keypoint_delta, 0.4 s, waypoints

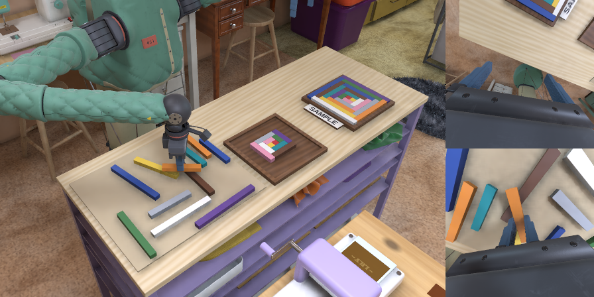R -128 927 949, 0 100 0, -1 0 -100, 19. L 293 691 1531, 0 100 0, -64 0 -77, 110. Camera 983, 0 67 74, 100 0 0

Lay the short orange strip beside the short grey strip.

R501474500499500496499500505 L500500501500500499500500499
